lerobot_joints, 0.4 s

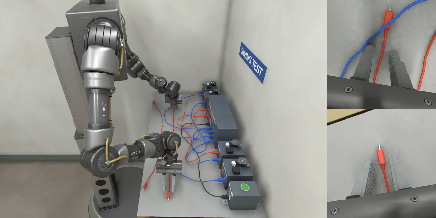R joints -15 35 -27 107 13 -100 127, 245 -427 814, -14 -48 -86, -96 27 0, 26. L joints 15 18 -55 88 13 -96 111, 417 219 798, 13 40 -91, 95 -30 0, 26. Torso joints 917. Base. Camera 147 -963 1590, 13 82 -56, 98 -18 -3
{"right_j1.pos": -15.4, "right_j2.pos": 34.5, "right_j3.pos": -27.2, "right_j4.pos": 107.3, "right_j5.pos": 12.5, "right_j6.pos": -100.1, "right_j7.pos": 126.7, "right_grip.pos": 24, "left_j1.pos": 14.6, "left_j2.pos": 17.9, "left_j3.pos": -55.4, "left_j4.pos": 88.0, "left_j5.pos": 12.6, "left_j6.pos": -96.5, "left_j7.pos": 111.0, "left_grip.pos": 24, "t1.pos": 916.6, "forward.pos": 0.0, "left.pos": 0.0, "turn_left.pos": 0.0}

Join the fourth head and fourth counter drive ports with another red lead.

{"right_j1.pos": -15.8, "right_j2.pos": 34.1, "right_j3.pos": -26.8, "right_j4.pos": 105.1, "right_j5.pos": 12.8, "right_j6.pos": -97.8, "right_j7.pos": 126.1, "right_grip.pos": 24, "left_j1.pos": 13.3, "left_j2.pos": 19.5, "left_j3.pos": -50.9, "left_j4.pos": 88.0, "left_j5.pos": 12.1, "left_j6.pos": -94.4, "left_j7.pos": 107.5, "left_grip.pos": 24, "t1.pos": 916.6, "forward.pos": -0.1, "left.pos": 0.0, "turn_left.pos": 0.0}
